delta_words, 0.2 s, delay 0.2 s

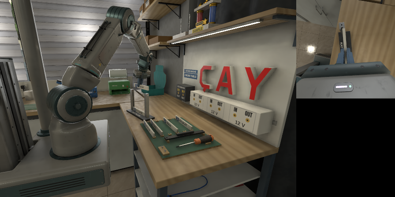R -67 170 1041, -24 91 34, 83 1 56, 7. Base. Camera 1285, 0 25 97, 100 2 0

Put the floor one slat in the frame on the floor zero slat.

R left 20 down 11 away 16 ccw 1 close 7 B500500500
